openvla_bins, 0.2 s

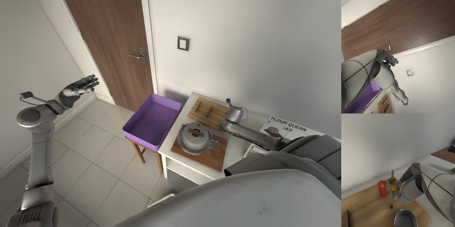R 436 1 912, -4 14 99, 99 -13 6, 7, tips 16 34 134, 17 67 135, 7 47 71, -11 45 62. L -341 -132 569, 90 -42 11, 34 53 -77, 104, tips 9 10 133, 25 -112 135, 7 -113 135, -11 -113 131. Camera 815, 0 -61 -79

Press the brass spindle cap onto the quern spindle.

99 134 106 128 116 111 0 128 128 128 128 128 128 128 128 127 128 128 128 128 128 128 128 128 128 255 128 128 128 128 128 128 128 128 128 128 128 128
